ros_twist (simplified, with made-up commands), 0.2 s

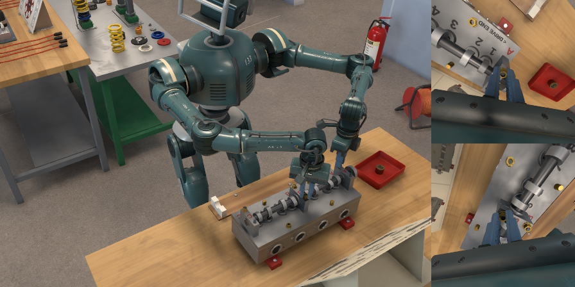R 547 2 180, 0 0 -100, -74 -68 0, 12. L 492 190 181, -1 0 -100, -40 92 0, 12. Base. Camera 1218 -688 1162, -67 37 -64, 50 87 -2

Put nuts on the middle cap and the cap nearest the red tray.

right_twist: {linear: {x: 0.000, y: 0.000, z: 0.000}, angular: {x: 0.00, y: 0.00, z: -2.08}}
right_gripper: {position: 0.000}
left_twist: {linear: {x: -0.002, y: 0.002, z: -0.001}, angular: {x: -0.03, y: -0.02, z: -2.08}}
left_gripper: {position: 0.000}
cmd_vel: {linear: {x: 0.000, y: 0.000}, angular: {z: 0.00}}
